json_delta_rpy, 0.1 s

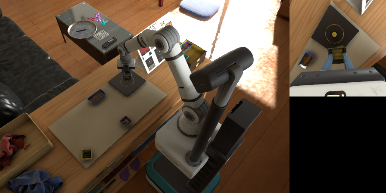R 584 20 173, 1 0 -100, -71 -71 -1, 34. Base. Camera -212 643 1308, 42 -41 -81, -70 -71 0

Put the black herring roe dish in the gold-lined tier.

{"arm": {"position": {"x": -5.5, "y": -23.7, "z": 0.7}, "rotation": {"roll": 0.4, "pitch": 0.0, "yaw": -2.0}, "grip": 0.34}}
